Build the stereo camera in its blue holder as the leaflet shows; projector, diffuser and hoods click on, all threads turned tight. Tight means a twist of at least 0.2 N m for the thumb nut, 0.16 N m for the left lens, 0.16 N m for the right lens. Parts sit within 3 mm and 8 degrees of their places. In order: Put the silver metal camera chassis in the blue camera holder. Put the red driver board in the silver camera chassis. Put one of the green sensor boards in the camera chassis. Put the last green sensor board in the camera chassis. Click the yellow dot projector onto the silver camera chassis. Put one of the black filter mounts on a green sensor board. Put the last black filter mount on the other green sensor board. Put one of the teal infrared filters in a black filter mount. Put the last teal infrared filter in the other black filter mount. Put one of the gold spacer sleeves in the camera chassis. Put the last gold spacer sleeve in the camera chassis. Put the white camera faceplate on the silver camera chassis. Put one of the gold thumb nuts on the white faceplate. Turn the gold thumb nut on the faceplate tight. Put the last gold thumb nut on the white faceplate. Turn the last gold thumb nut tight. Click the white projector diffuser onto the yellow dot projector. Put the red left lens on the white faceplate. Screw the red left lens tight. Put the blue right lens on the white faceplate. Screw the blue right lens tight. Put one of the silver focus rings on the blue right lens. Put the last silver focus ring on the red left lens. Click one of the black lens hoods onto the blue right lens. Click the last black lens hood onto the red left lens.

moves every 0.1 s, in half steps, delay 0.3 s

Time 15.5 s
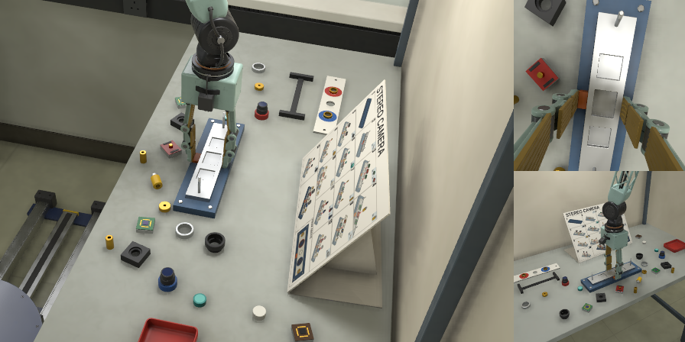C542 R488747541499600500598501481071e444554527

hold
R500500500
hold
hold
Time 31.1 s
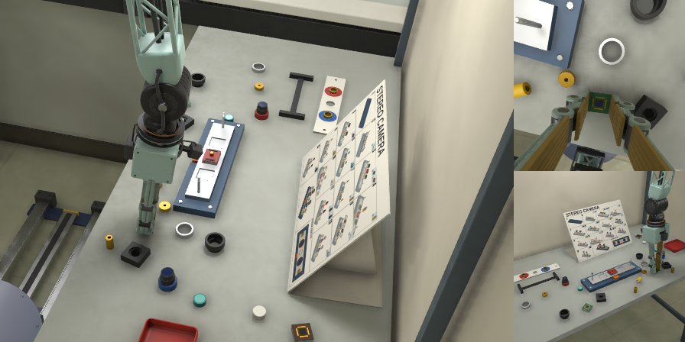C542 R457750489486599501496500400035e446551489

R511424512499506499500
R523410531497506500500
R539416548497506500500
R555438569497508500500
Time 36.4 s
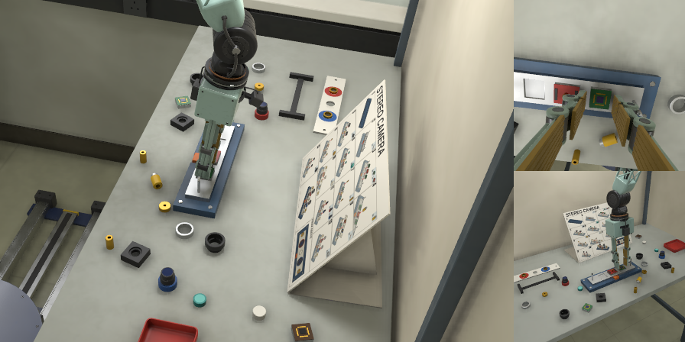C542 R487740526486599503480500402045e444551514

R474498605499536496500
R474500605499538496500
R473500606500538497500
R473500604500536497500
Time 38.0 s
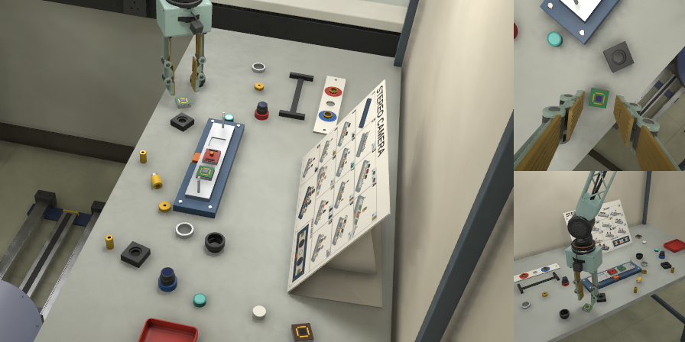C542 R467741602500600498406499466052e422553568

R500500500
hold
R499502499
R499510499
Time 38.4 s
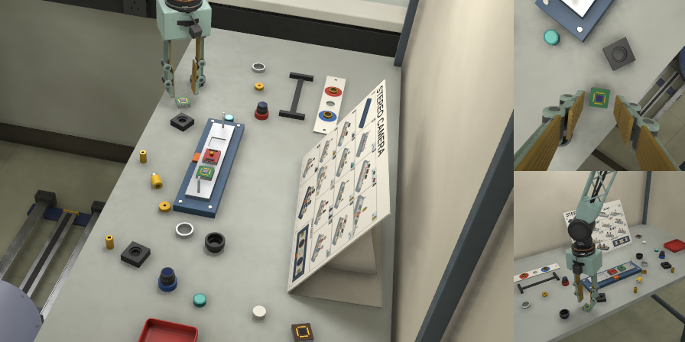C542 R467743603500600500406500467052e423554568

R500518500
R500530500500502500500
R499534501
R499530501
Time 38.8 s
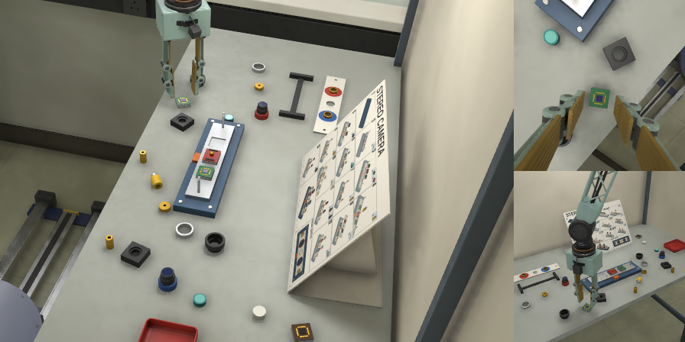C542 R467743602500600500406500467052e423555569

R500518500
R499508499
hold
R500500500
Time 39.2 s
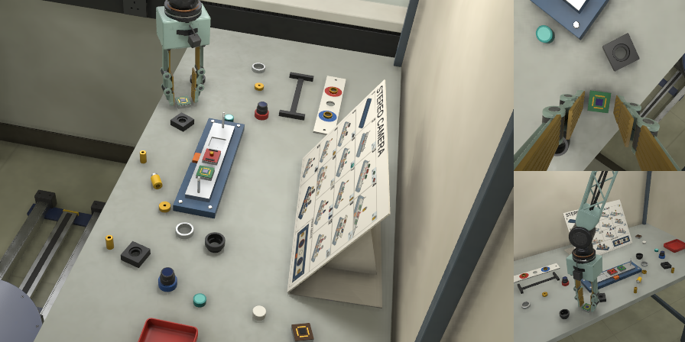C542 R467750603500600499405500468052e426559571

R501500501500500500460
R500500500500500500460
R500500500500500500460
hold
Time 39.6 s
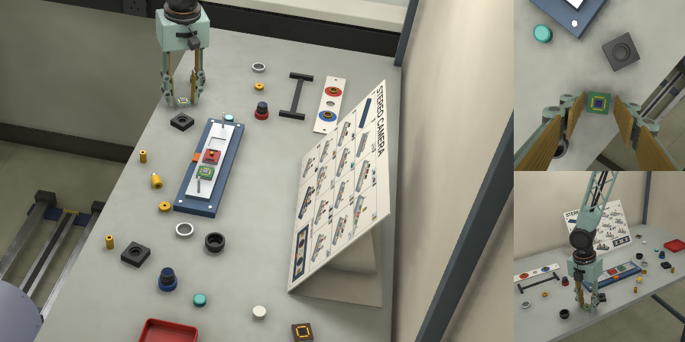C542 R467751602500600500405500468052e426560571

R500500500500500500460
R500500500500500500490
R500500500500500500490
R500500500500500500490
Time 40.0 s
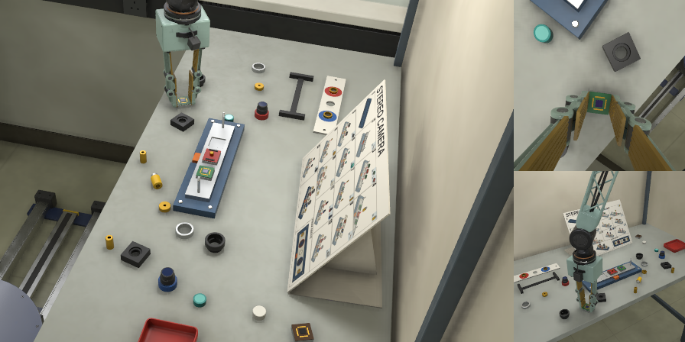C542 R467751603500600500405500468036e426560571

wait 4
R500488500500502500500
R500474497500504500500
R499448490499510501500
R501430477499516501500
R502432446497520503500
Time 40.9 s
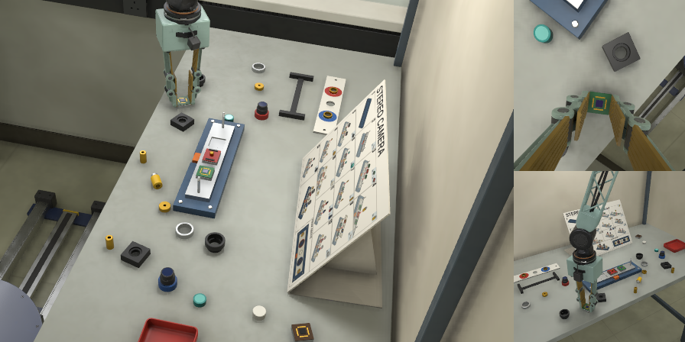C542 R467751602500600500405500468035e426559571

R505452417496524504500
R517478400496524504500
R530492396496524504500
R549502400496526504500
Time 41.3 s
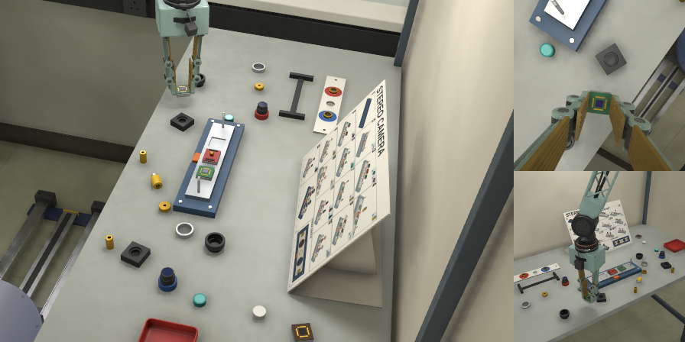C542 R467738597500600499402500478035e421550564

R563504406496526504500
R573502414494524503500
R576506420493524501500
R568516429493522501500
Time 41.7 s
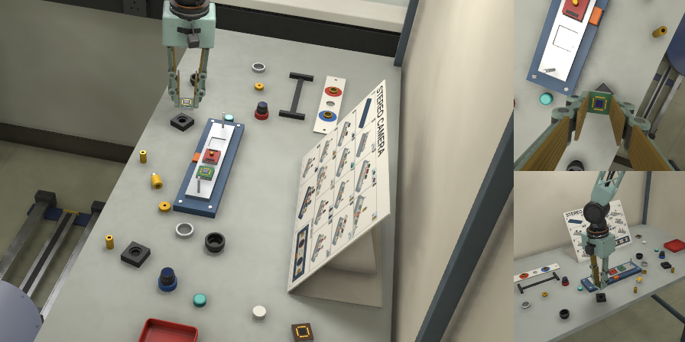C542 R473735577497600499400497496035e426546550

R555522444494518500500
R535524465496512498500
R519522482
R506514495
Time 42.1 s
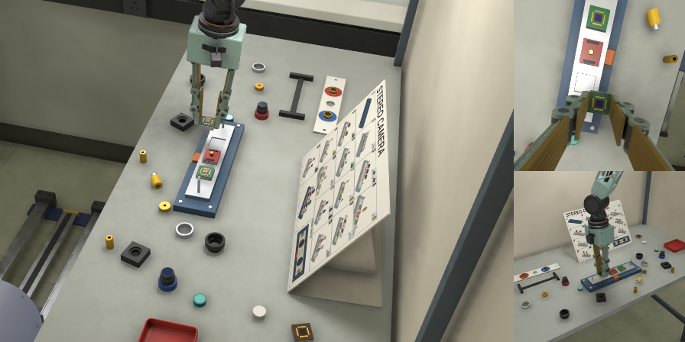C542 R488736560493600497401494513035e436551539

hold
hold
hold
R497508500
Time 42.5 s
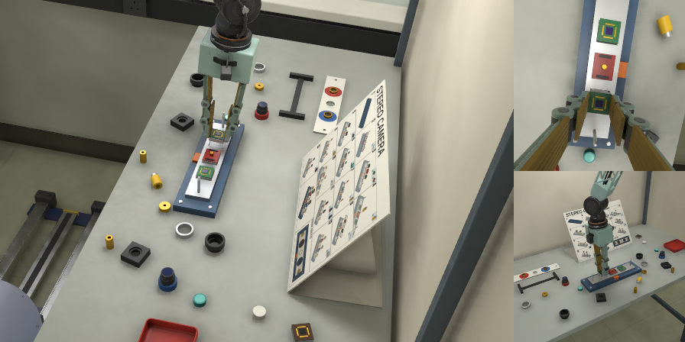C542 R493740555493600496402494519035e441555537

R497512500
R497514500501500499500
R500510500
R500508500
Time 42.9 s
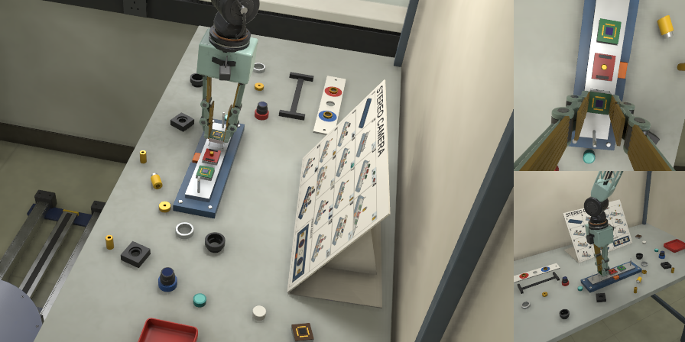C542 R492740555494600496402495519035e441555537

R500506500
R501504501
R503502503
R506502503
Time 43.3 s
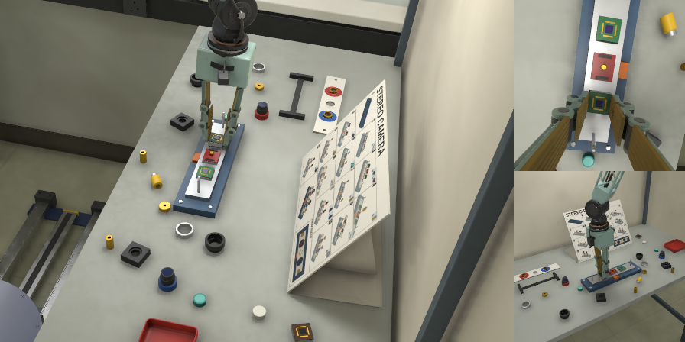C542 R492743555494600496402495519035e442556537

hold
R501504501503500497500
R497504500505500493500
R496504498506500492500
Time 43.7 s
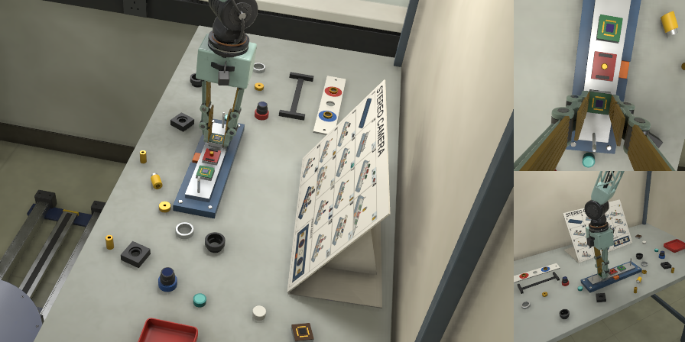C542 R492743556494600496402495519035e442557538

R496504498505500493500
hold
hold
hold
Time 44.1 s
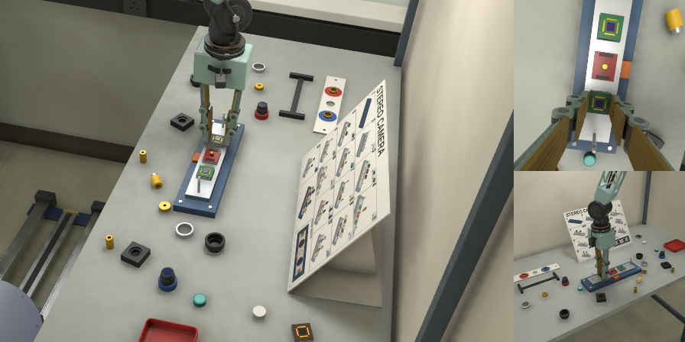C542 R492744555498600499402499519035e442555537

R500502500500500500510
R499502499501500499500
hold
R500500500
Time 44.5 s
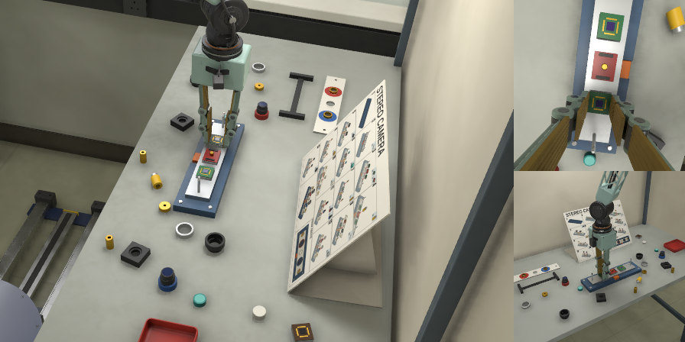C542 R492744555499600500402499519035e441555536

hold
hold
hold
hold
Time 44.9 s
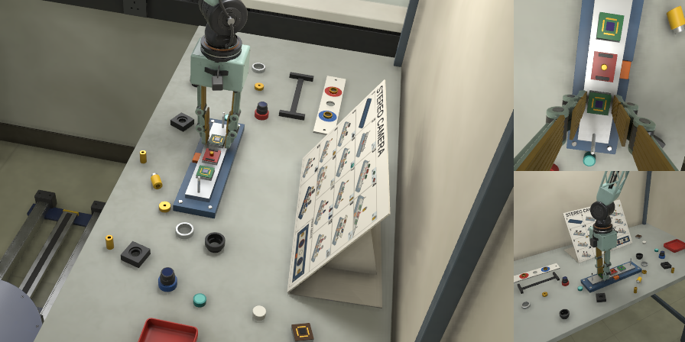C542 R492745555500600500402500519045e441555536

R500490500
R499478499501500499493
R492468494509500495500
R484468488515498489500
R474472478515498484500
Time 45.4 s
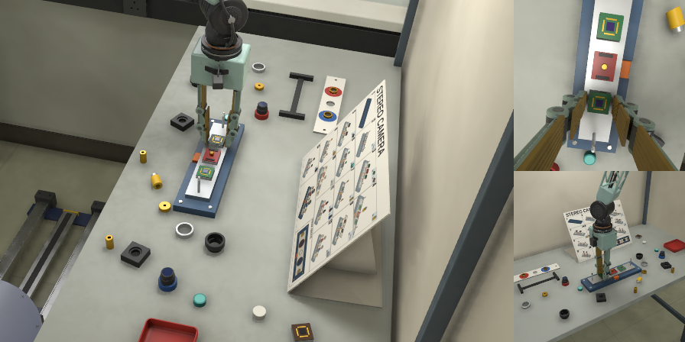C542 R492744555500600500402500519045e441554536

R467480473512498484500
R462486467504496483500
R462492467498494483500
R467494476493492487500
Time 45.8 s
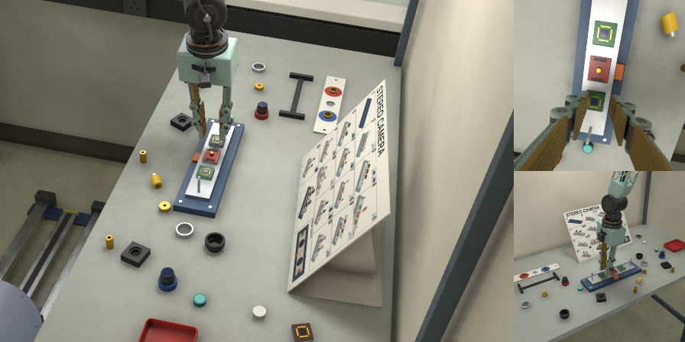C542 R489738553507599508402506518038e435547530

R478500482492494491500
R480506481492494494500
R475508479490496495500
R478506482489496494500
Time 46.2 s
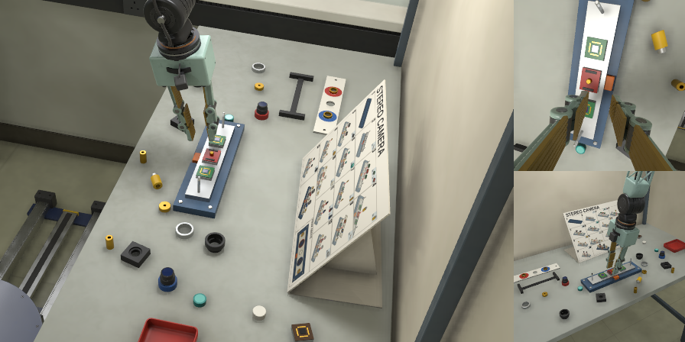C542 R482734547520598508403519513038e430540528

R477504483486494494500
R471504478478490493500
R464504470472488493500
R462504470468486494500
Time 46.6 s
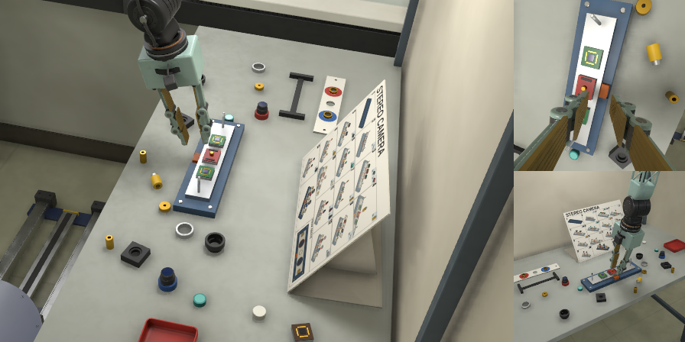C542 R478735544524597503403524509038e428539529

R464504470466486496500
R467504473465486497500
R468506475465486500500
R470508476463488504500
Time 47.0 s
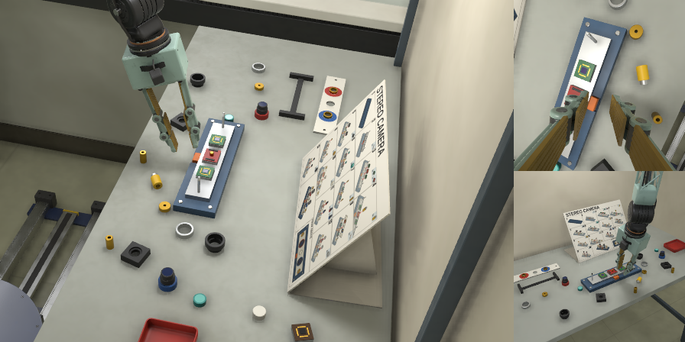C542 R471735538529595488404529495038e425539536

R473508476463490507500
R473508479463490507500
R473510479464492508500
R475512482464494511500
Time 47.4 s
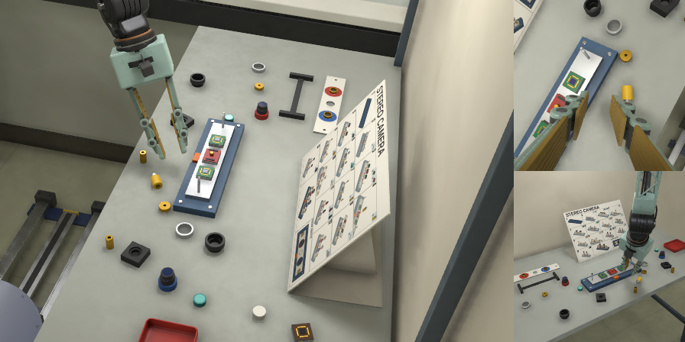C542 R466735533531591472406526481038e423542547

R478516482467496514500
R482518487470496514500
R488518490475498512500
R493518495484500509500
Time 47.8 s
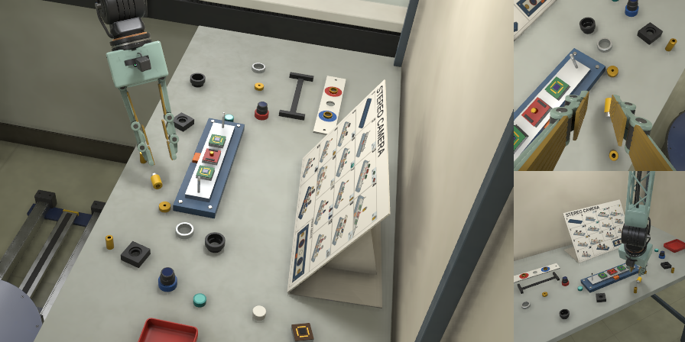C542 R460738528527583451406512468038e424549559

R496514498
R499508499497500503500
hold
hold
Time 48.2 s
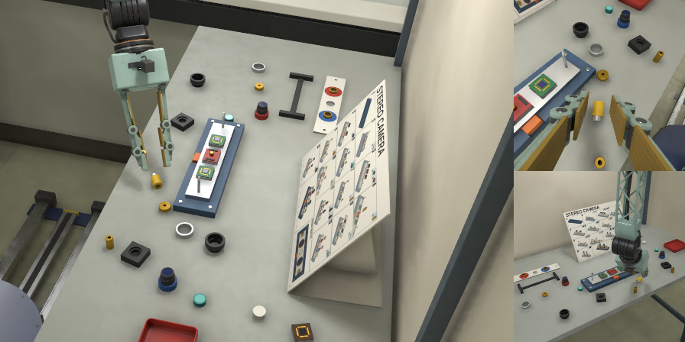C542 R457741526522577440406500466038e427558568

hold
R501510501
R500520503
R500534503499502499500
R499538501
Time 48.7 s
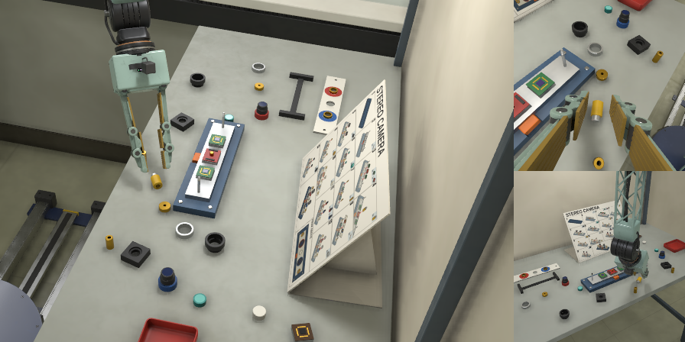C542 R457742526521577439406499466038e428560569

R500534500
R500520500
R499510501
R500504500
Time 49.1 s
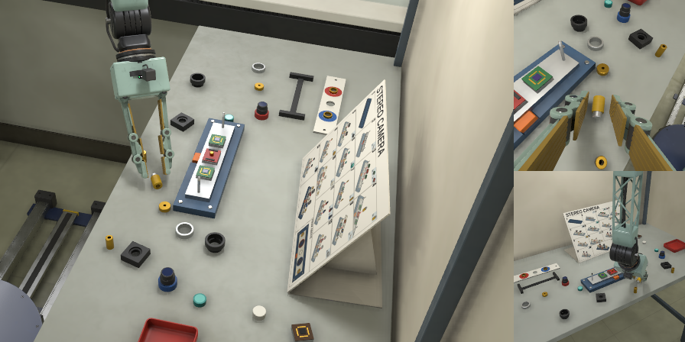C542 R457748526521576439406500467038e431566572

hold
R500498500503500500462
hold
hold
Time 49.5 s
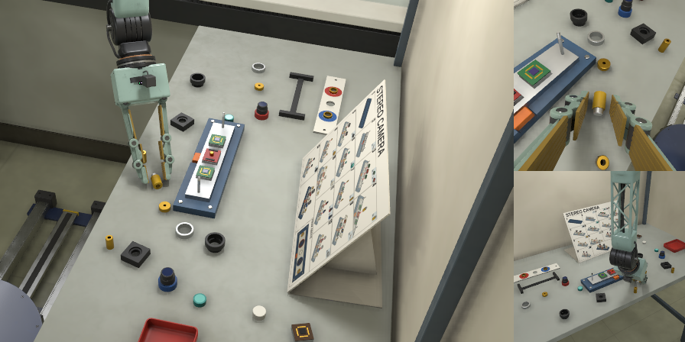C542 R457751526521576439406500467038e433569573

hold
hold
hold
hold
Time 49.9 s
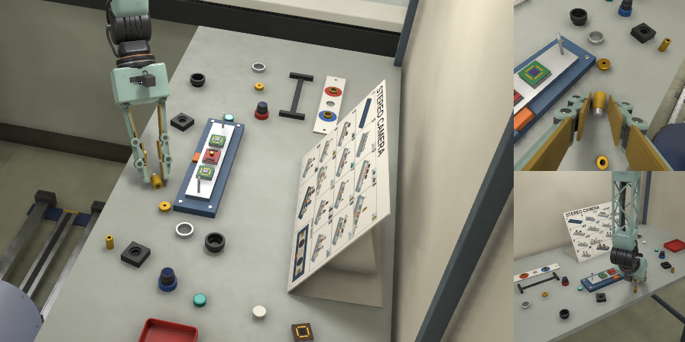C542 R457751526521577440406500467023e433568573

hold
R500494500
R500486500503500500500
R500480500514502501500
R500478500523504501500
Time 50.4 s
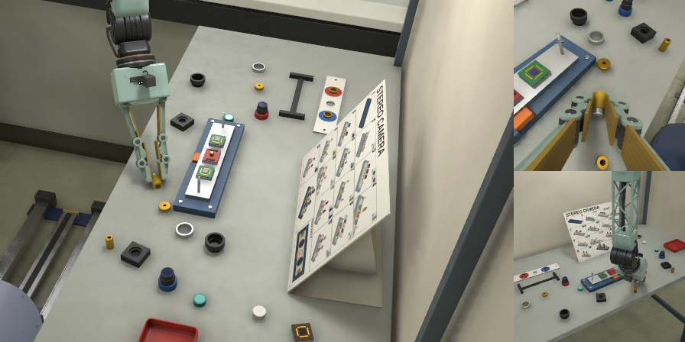C542 R457751526521577440406500467020e433568573

R503474500531506501500
R504472502535508503500
R507470502538508503500
R508472503538508503500
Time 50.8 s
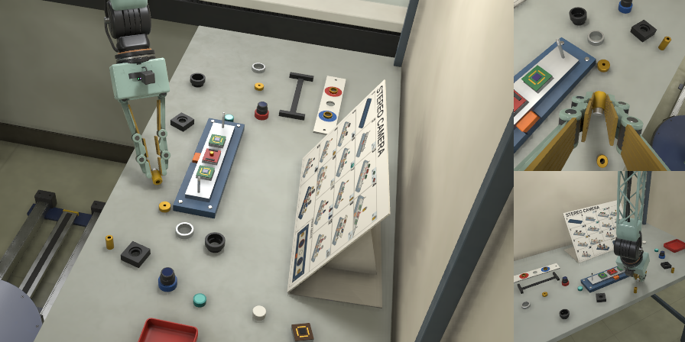C542 R457747526521581445405503468020e431561566

R513472505537508502500
R515474505535508503500
R518476505535508503500
R521478505537508502500
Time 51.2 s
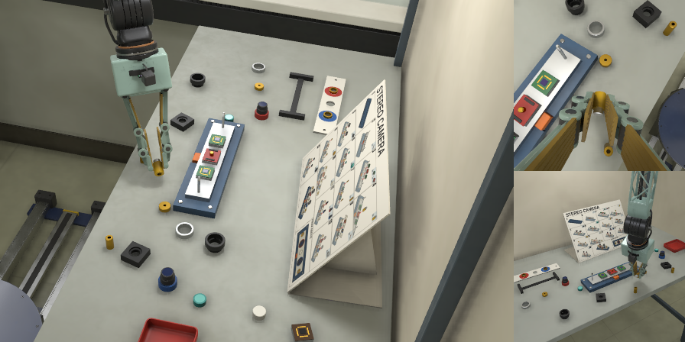C542 R459741527517593468404510475020e428547548

R525480507538508503500
R529480508538508503500
R532484508538508503500
R535486509538506503500
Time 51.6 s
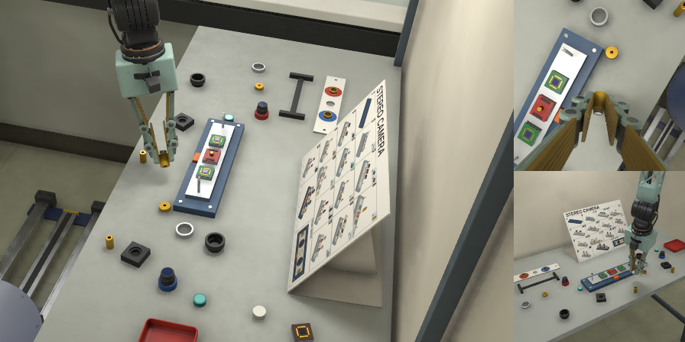C542 R462736528515598490402513484020e426538530

R532492508538504506500
R539490510538504506500
R542494510538504503500
R535498509538504506500
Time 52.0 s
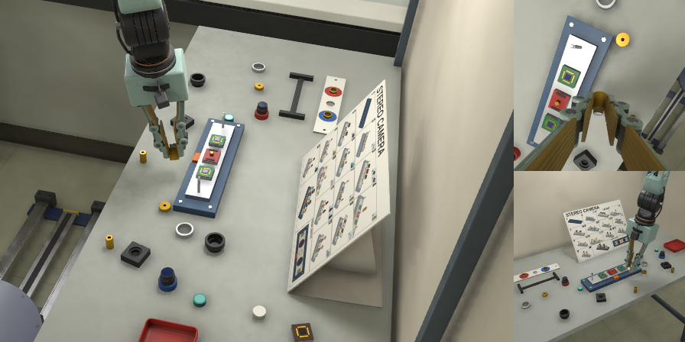C542 R467734530513599511401514491020e428536515

R541498509538502506500
R538500509539500507500
R538500509539498507500
R538502509538498506500
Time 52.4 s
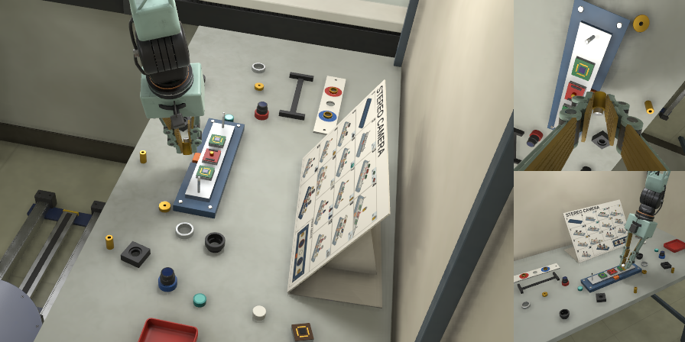C542 R475732532509593537401511498020e434540501

R537504507538496506500
R535506509537496507500
R532508506534494507500
R527510505529494505500
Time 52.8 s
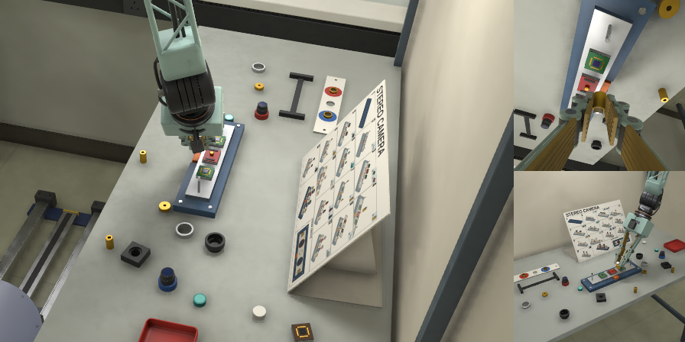C542 R483732534503581558400505498020e444549488

R520512504522496504500
R511512503514500501500
R507508502
R503504500
